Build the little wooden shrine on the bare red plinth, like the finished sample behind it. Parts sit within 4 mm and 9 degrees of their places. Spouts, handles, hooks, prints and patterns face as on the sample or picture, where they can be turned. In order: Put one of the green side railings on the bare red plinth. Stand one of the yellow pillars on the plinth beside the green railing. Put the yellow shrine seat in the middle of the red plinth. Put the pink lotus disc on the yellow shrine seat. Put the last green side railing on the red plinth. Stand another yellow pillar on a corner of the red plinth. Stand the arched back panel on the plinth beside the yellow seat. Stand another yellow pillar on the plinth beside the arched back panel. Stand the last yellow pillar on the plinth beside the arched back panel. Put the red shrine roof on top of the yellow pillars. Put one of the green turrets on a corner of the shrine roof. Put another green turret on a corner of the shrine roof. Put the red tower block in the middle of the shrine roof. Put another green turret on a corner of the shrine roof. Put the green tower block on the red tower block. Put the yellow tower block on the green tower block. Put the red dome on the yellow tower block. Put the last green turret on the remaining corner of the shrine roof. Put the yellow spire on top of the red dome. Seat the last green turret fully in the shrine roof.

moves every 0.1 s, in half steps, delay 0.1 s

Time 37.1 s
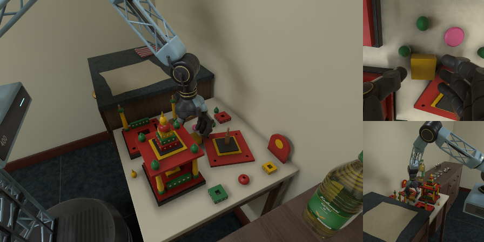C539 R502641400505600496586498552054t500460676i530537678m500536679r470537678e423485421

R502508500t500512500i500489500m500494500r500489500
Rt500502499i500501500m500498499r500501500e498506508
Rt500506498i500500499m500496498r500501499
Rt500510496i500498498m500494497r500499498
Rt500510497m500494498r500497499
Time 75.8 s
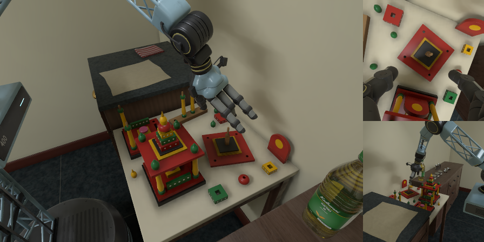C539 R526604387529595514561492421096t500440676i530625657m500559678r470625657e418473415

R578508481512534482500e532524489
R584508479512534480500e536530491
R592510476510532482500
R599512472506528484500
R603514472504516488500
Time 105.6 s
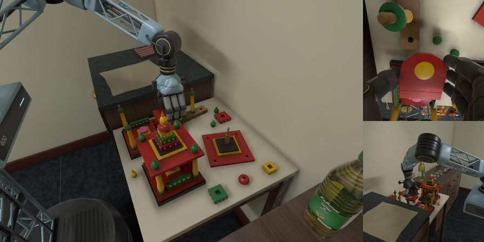C539 R477621420490599490551496414082t500447676i530544678m500552678r470550678e383502456

R498408496e478452486
R500410494e480452484
R500410494e482454484
R498412488e484456482
R498416480e486458480
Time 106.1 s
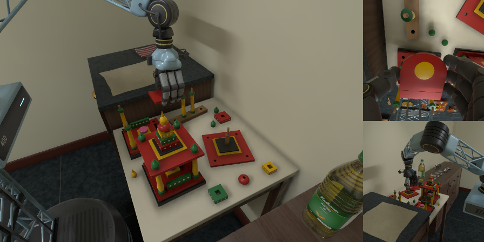C539 R476597418490599490551496414082t500447676i530544678m500552678r470550678e377489451

R497420470e490458478
R497424460e492458476
R495434444e498460476
R495444432e502462474
R493454424502500500500e504462472
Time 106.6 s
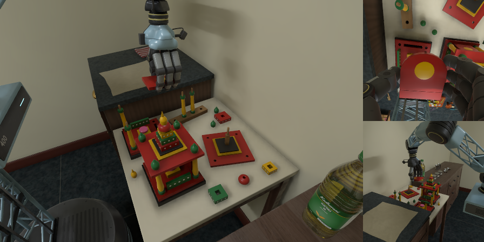C539 R475579408490599490551496414082t500447676i530544678m500552678r470550678e375480446

R491464416502498496500e503462470
R492472412504496488500e495454466
R490478410508494482500e487446458
R488484408510492478500e483436448
R488490410512490476500e485432438
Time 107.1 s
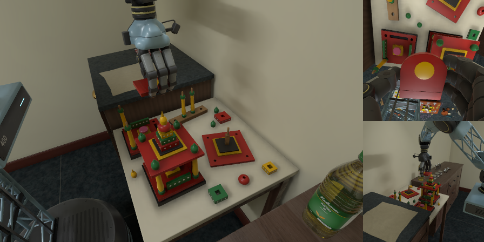C539 R473571383502600497554496416082t500447676i530544678m500552678r470550678e374464434

R489494414514490474500e487428430
R489498418514490474500
R489500422514490474500
R489502424514490474500e500430398
R491502428514490474500e508442402
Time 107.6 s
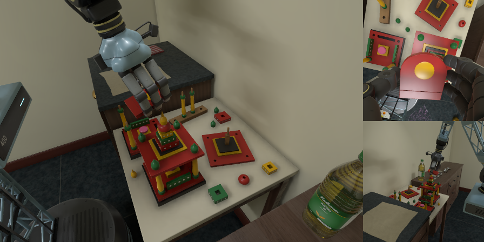C539 R471570362525596512561494421082t500447676i530544678m500552678r470550678e373444410

R491504432516490476500e514448394
R493506440514492480500e516454394
R493508448512492482500e518464404
R495508456512492484500e521474418
R495508460512494486500e527486434
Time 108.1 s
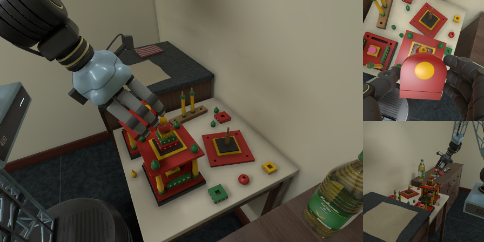C539 R470572348539588526566493425082t500447676i530544678m500552678r470550678e376434388

R497506462510494486500
R497506466510494486500
R497508466510496488500
R497512466510496488500
R495512468510494488500
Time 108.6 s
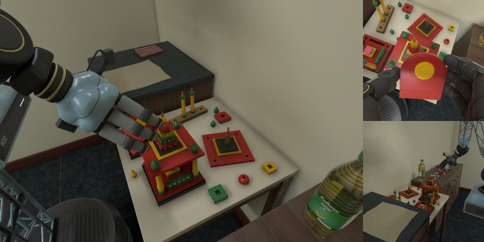C539 R469574339548580537569492428082t500447676i530544678m500552678r470550678e385433374

R495512466510494488500e576530489
R497514466512494488500e592542498
R499518468512494488500e594546486
R497518466512494488500e585542465
R495518466512494488500
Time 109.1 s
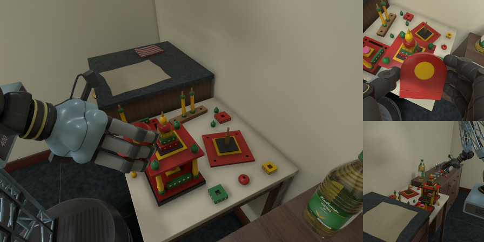C539 R468578329554569549572492431082t500447676i530544678m500552678r470550678e409443368

R497524468514494486500
R499528470514494486500
R497532470514494488500
R496536472514492486500
R496542474516492484500
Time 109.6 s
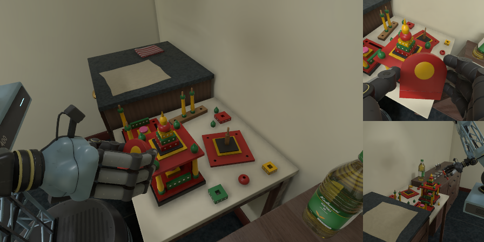C539 R467585322558555560575491435082t500447676i530544678m500552678r470550678e430456352

R498552474520492484500e586590411
R496560476522490484500e586606405
R498568480522488482500e578616399
R498574484524490480500e568620399
R498576490524490482500e556624405
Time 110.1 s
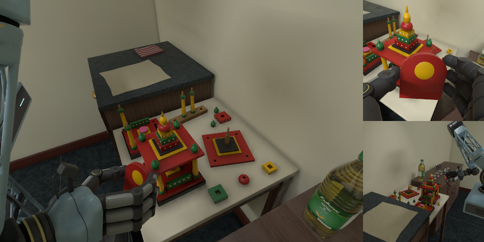C539 R467601316559532574580491440082t500447676i530544678m500552678r470550678e451484327

R500580494524490484500e545624415
R500582496522490484500e535626423
R500586498522490484500e523624422
R500586498520492486500e504608408
R498582498518494488500e486584398
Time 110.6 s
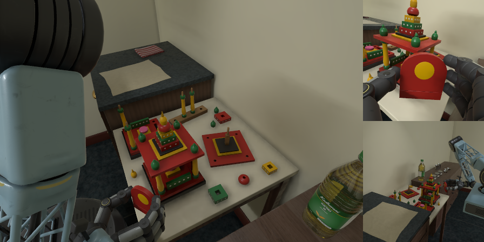C539 R467623316555507584584492446082t500447676i530544678m500552678r470550678e459516304

R498566498514496492500e476562406
R500546500508496496500e479538436
R500526500502498498500e485518462
hold
hold
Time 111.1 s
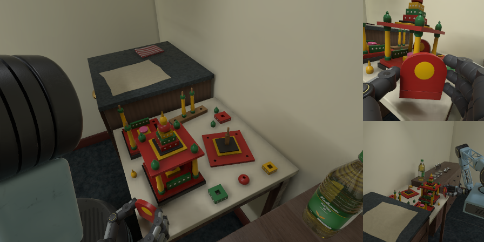C539 R467634315552497585585492448082t500447676i530544678m500552678r470550678e454526288

hold
hold
R500510500e496508490
R500520500502500502500e492514480
R500520500e486512472
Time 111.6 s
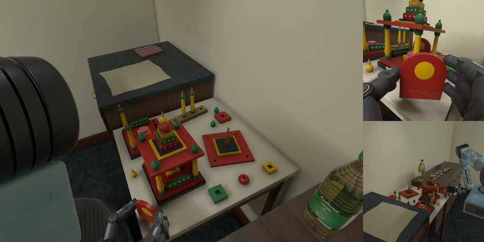C539 R467636316552497585585493448082t500447676i530544678m500552678r470550678e454527286

R500514500e484504472
hold
R500502498498500500500
R500500500
hold
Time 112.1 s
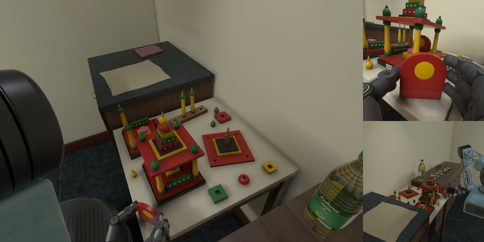C539 R467637316552498585585493448082t500447676i530544678m500552678r470550678e452528283

Rt500509499m500492499r500494499
Rt500503500i500499500m500497500r500498500
Rt500499500i500501500m500501500r500501500
hold
Rt500499500i500502500m500501500r500501500
Rt500499500i500502500m500501500r500501500
Rt500497500i500504500m500503500r500503500
Rt500493500i500509500m500506500r500507500
Rt500492500i500513500m500507500r500508500
Rt500495500m500504500
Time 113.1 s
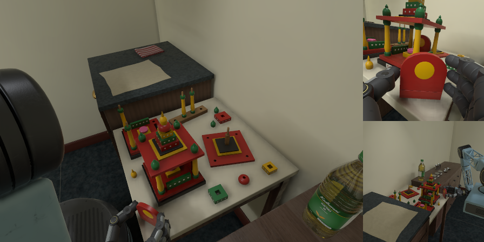C539 R467637315552498585585493448093t500441676i530551678m500557678r470556678e452528283

Rm500501500
hold
R498500498
R492498490e482494474
R486498480e467488451
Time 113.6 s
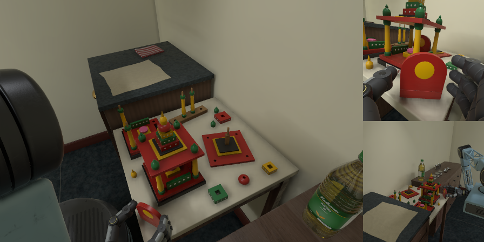C539 R466637315552498585585493448099t500438676i530559678m500560678r470559678e450527281

R482496472e459486443
R482496472e457488443
R486498476e461490451
R488498482e471490465
Re486498484
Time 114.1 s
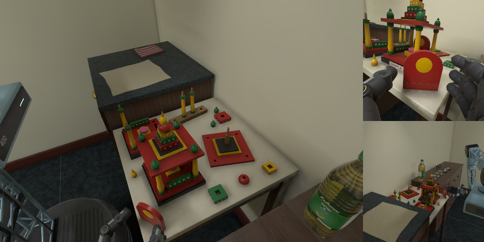C539 R462637308553498585585493447099t500438676i530559678m500560678r470559678e440525268

hold
hold
R500500500
R500496500t500503500i500498500m500498500r500499500
R500476500t500507500i500495500m500495500r500495500e480474486
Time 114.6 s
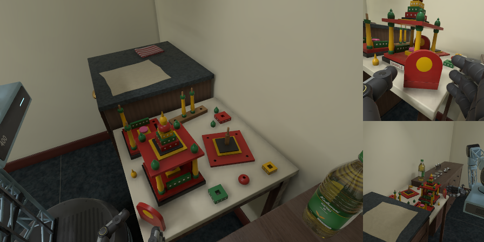C539 R462636308552498585585493448098t500439676i530559678m500560678r470559678e440524267

R500454500500498500500t500510500i500491500m500492500r500492500e466446479
R498446498492492502500t500510500i500489500m500490500r500489500e476428500
R502452500484486506500i500489500m500489500r500489500e497418532
R504466500478480508500t500506500i500489500m500488500r500489500
R504478500474476508500t500508500i500488500m500488500r500489500
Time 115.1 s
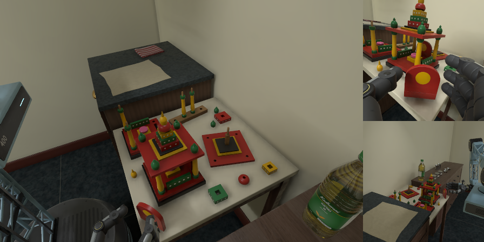C539 R462625308544508589589491456073t500450676i530545678m500545678r470545678e437506271

R504486500470476507500t500510500i500488500m500488500r500488500
R504488502470474505500t500511500i500488500m500489500r500488500
R504488502470474505500t500512500i500488500m500489500r500488500
R506490500470474503500t500512500i500489500m500488500r500488500
R504488502470474501500t500512500i500495500m500495500r500494500
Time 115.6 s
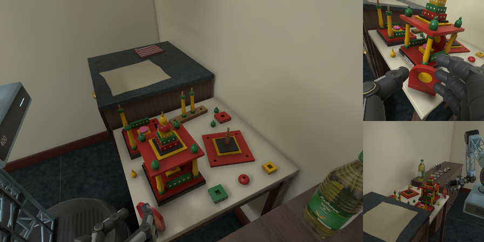C539 R463623308522534591597487481041t500465676i530527678m500528678r470528678e440491287

R502490502470474499500t500506500i500496500m500495500r500495500
R504490504470476497500t500506500e507452570
R504490504470476495500t500503499
R504490506470474493500t500507498i500497499m500496499r500496499
R502490504470474493500t500502500i500499500m500499500r500499500
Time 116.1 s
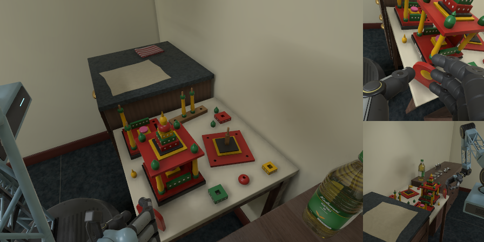C539 R463621309504558581598482508026t500474676i530522678m500523678r470522678e441478304

R502490504470474493500i500501500r500501500
R504490504470474491500m500501500
R504492506472474488500i500501500
R502492506472476488500
R502492506472476486500e481460558
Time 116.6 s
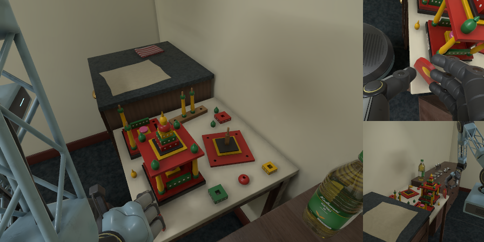C539 R464619309494577563591479535025t500474676i530523678m500523678r470523678e437467319

R504492506474474484500e479462556
R502494508474474484500
R502494508476476482500
R502494508476476480500
R502494508478474480500
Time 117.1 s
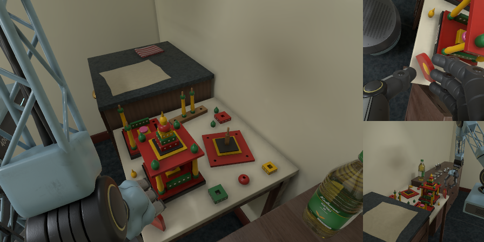C539 R464618311495589545578475557025t500474676i530523678m500523678r470523678e432459329

R502494508478474478500
R502496508480476478500
R502496508482476478500
R504498510484478478500
R506498512486482480500
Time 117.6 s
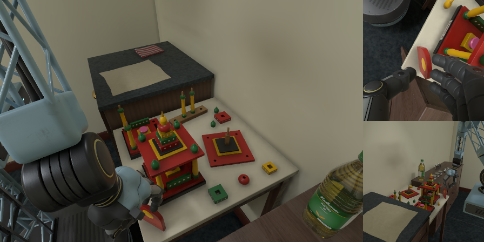C539 R466617313507596528555473579025t500474676i530523678m500523678r470523678e421449333

R506498514490484484500
R510498518496490490500
R512500518
R508500512
hold
